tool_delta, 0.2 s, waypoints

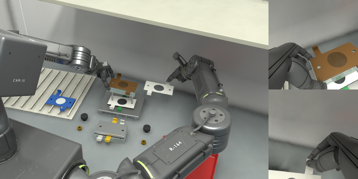R 165 640 883, -61 77 17, 44 14 89, 0, tips 12 34 104, 14 44 105, 5 37 53, -9 34 48, -18 34 43. L -68 661 874, 37 93 -8, -21 0 -98, 35, tips 14 -7 105, 13 -71 105, 5 -38 52, -9 -36 47, -18 -35 42. Base. Camera 1575, 2 62 78, 100 -4 0

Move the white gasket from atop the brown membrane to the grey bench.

R437520491488503515500t501510496i501491497m500501500r500501500l500500500 L501500498500500500485t504461489i504540487m500500500r500501500l500500500 B500500500
